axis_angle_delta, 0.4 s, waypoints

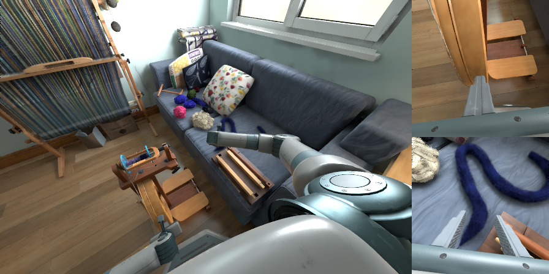R 657 -423 556, 38 -52 -77, -80 -60 0, 65. L 355 87 446, 50 5 -86, 11 -99 0, 0. Base. Head -26 47. Camera 125 -35 1302, 61 -30 -73, -43 -90 0

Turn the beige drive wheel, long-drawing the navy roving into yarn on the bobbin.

right position: 3.1 -4.0 -6.7; rotation: 0.57 -0.02 0.82 0.1
left position: 0.0 0.0 0.0; gripper: 0.0
base: 0.0 0.0 0.0
